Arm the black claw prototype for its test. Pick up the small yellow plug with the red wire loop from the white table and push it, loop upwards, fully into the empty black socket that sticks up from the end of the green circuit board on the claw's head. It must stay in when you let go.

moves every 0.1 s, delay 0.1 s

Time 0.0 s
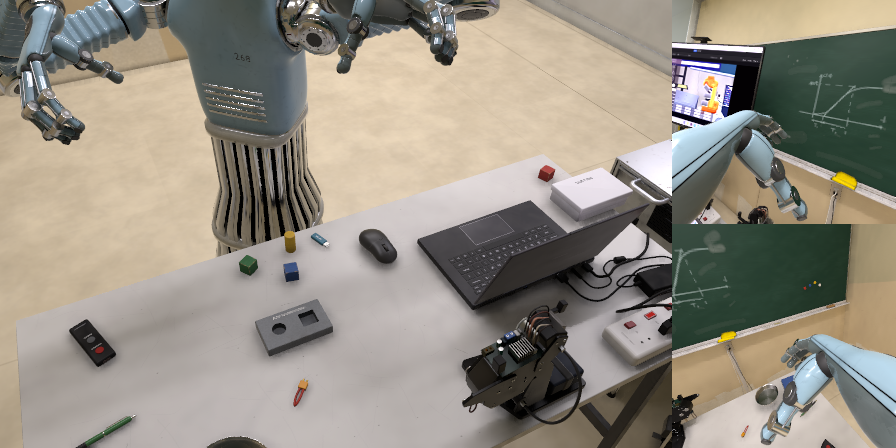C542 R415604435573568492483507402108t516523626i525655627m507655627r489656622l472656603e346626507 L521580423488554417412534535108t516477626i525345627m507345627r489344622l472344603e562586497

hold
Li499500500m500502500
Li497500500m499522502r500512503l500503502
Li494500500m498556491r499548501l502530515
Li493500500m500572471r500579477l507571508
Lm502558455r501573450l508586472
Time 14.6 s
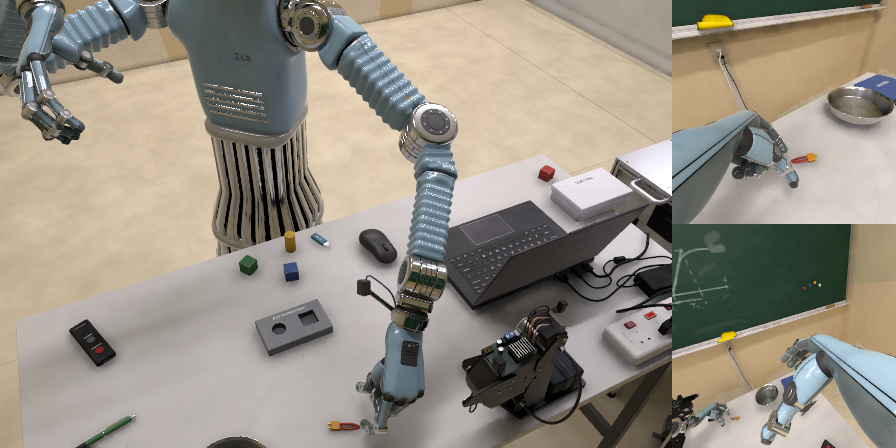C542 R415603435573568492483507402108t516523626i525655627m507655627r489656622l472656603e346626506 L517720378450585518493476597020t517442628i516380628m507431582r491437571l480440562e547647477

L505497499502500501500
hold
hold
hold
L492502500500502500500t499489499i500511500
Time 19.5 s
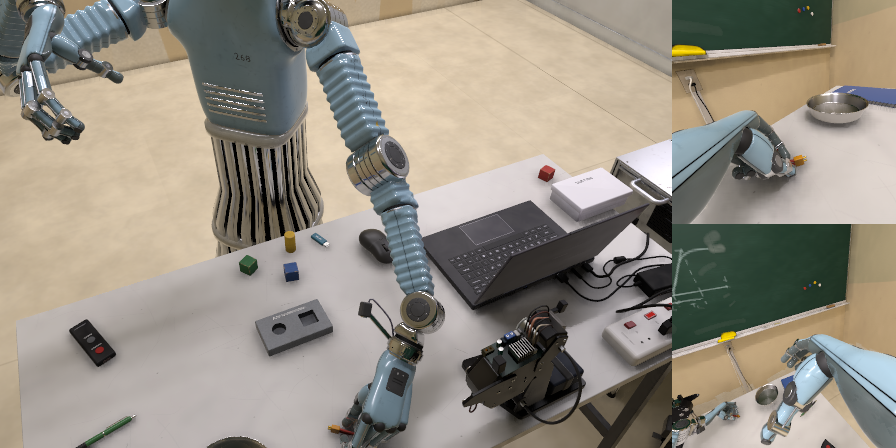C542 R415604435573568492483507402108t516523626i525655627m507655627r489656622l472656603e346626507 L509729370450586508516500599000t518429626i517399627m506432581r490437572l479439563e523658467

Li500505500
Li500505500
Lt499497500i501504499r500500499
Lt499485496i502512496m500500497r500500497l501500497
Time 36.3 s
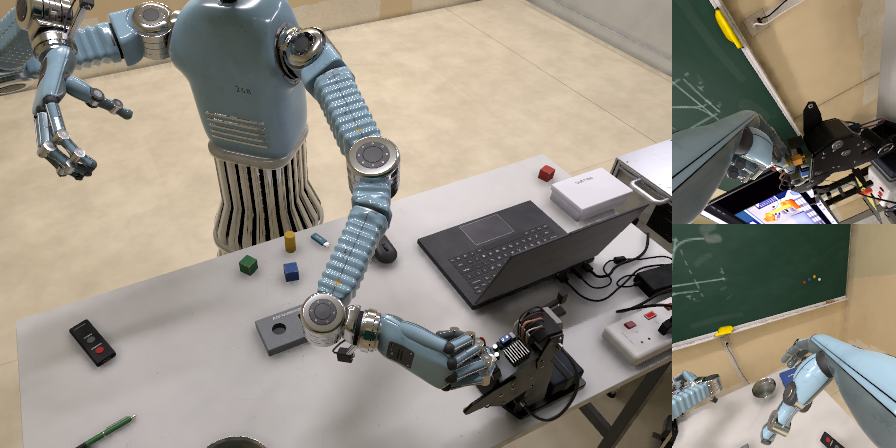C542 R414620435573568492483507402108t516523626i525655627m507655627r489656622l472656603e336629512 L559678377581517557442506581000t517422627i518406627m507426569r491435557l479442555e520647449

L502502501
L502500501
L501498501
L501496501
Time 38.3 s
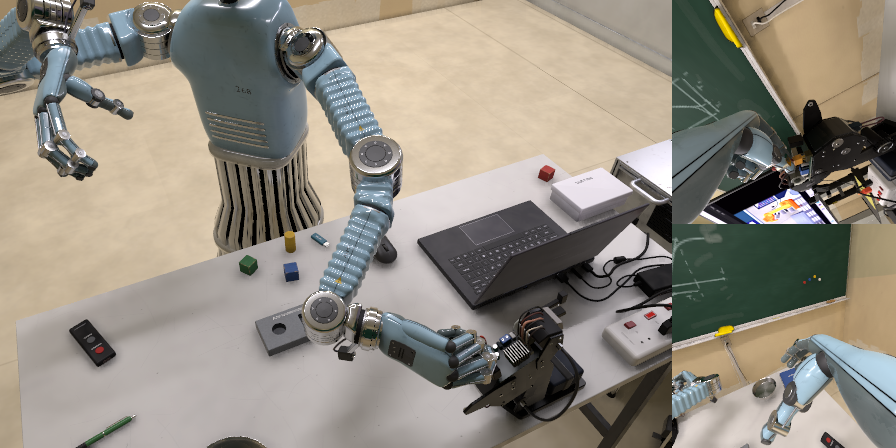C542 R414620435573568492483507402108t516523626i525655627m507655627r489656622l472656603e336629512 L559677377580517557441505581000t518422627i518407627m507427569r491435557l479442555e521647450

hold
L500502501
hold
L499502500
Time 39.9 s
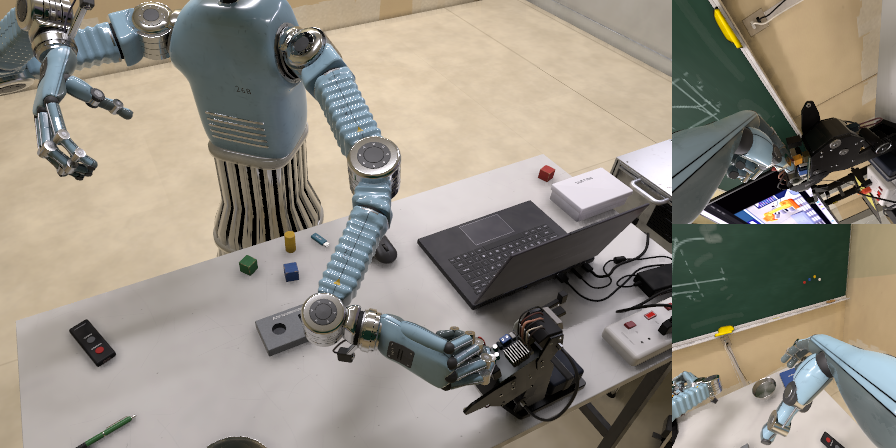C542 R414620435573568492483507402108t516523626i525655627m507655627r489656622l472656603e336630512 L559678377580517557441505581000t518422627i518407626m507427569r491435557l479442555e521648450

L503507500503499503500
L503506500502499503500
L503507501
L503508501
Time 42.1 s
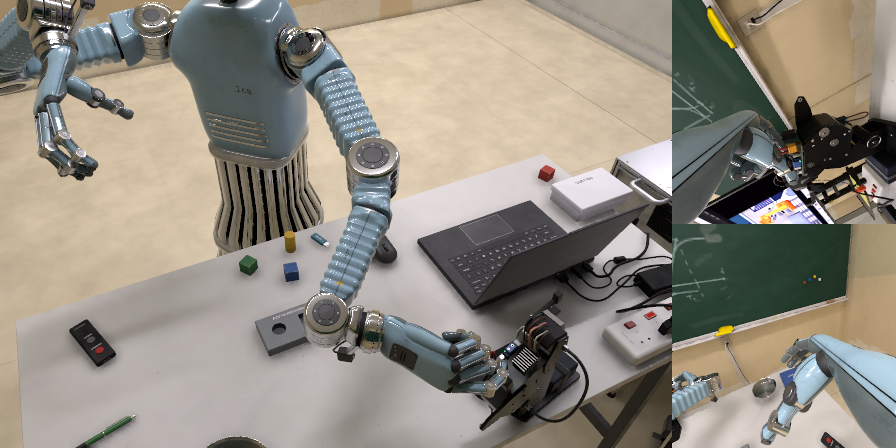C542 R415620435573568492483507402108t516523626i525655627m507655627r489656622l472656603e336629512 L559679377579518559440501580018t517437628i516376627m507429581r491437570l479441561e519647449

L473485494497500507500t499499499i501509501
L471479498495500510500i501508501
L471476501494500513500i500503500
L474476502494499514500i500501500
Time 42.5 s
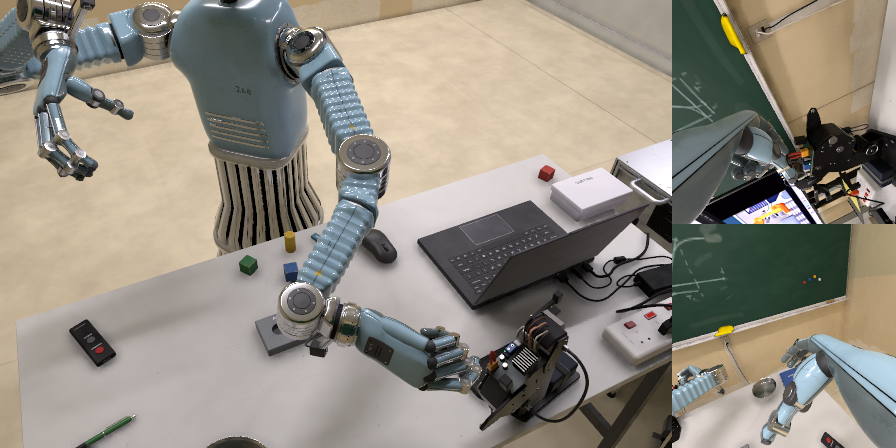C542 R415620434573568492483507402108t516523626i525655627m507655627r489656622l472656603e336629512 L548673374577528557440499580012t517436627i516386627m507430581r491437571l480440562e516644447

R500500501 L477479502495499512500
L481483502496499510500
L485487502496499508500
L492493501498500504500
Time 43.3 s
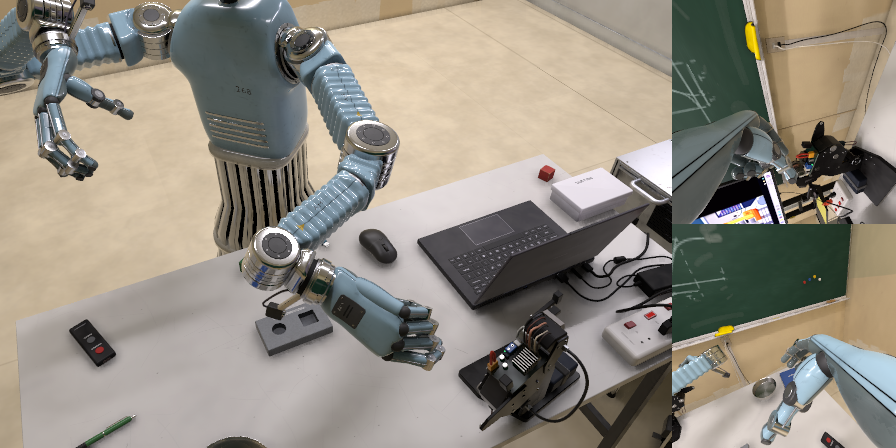C542 R415620435573568492483507402108t516523626i525655627m507655627r489656622l472656603e336630512 L535663375568550554441494580011t517436627i516387627m507430581r491437572l480440563e517637446

hold
hold
hold
hold
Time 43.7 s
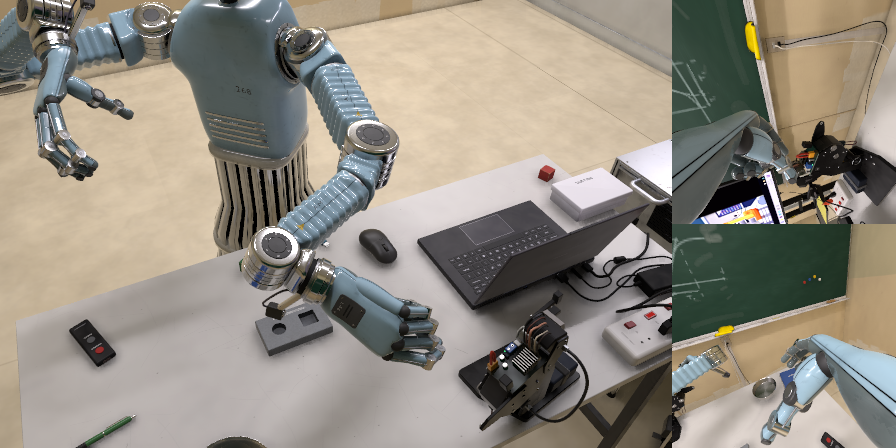C542 R415620435573568492483507402108t516523626i525655627m507655627r489656622l472656603e336629512 L535663375568550554441494580011t517436627i516387627m507430581r491437572l480440563e517637446

hold
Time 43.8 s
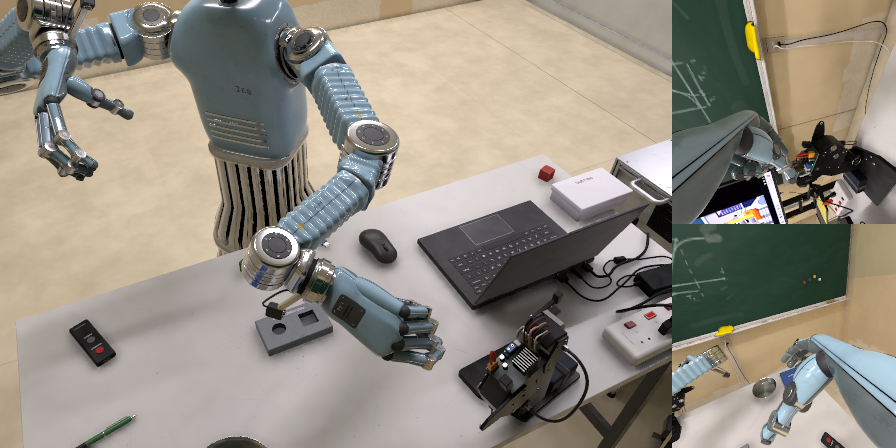C542 R415620435573568492483507402108t516523626i525655627m507655627r489656622l472656603e336629512 L535663375568550554441494580011t517436627i516387627m507430581r491437572l480440563e517637446

hold
Lm500501500
Lt500499500
hold
hold
hold
hold
hold
hold
hold
Lt499499500
done
